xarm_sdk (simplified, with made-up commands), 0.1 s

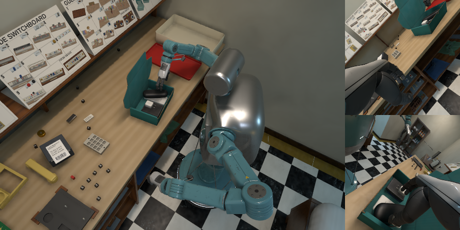R 429 -216 942, 0 0 -100, 26 97 0, 70, tips 15 4 124, 21 90 125, 4 89 125. L 335 397 937, 0 0 -100, -87 50 0, 40, tips 15 -19 124, 21 -74 125, 4 -74 125. Base. Camera 294 770 2017, 3 -58 -81, -98 -17 8
right.set_servo_cartesian([429.2, -215.7, 942.1, 179.9, -0.1, 165.0])
right.set_gripper_position(621)
right.move_thumb(14.7, 4.2, 124.5)
right.move_index(21.5, 89.6, 125.4)
right.move_middle(4.0, 89.1, 125.3)
left.set_servo_cartesian([335.1, 397.3, 937.2, -179.8, 0.0, -120.0])
left.set_gripper_position(353)
left.move_thumb(15.1, -19.4, 124.2)
left.move_index(21.3, -74.3, 125.4)
left.move_middle(4.0, -74.2, 125.0)
base.move(0.0, 0.0, 0.0)

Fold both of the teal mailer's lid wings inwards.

right.set_servo_cartesian([429.4, -216.4, 942.0, 179.8, -0.1, 165.0])
right.set_gripper_position(624)
right.move_thumb(14.8, 3.9, 124.5)
right.move_index(21.4, 89.8, 125.4)
right.move_middle(4.1, 89.3, 125.3)
left.set_servo_cartesian([335.2, 396.8, 937.6, -179.8, 0.1, -120.0])
left.set_gripper_position(354)
left.move_thumb(15.0, -19.7, 124.2)
left.move_index(21.2, -74.4, 125.4)
left.move_middle(3.9, -74.6, 125.1)
base.move(-3.6, -14.6, -5.5)
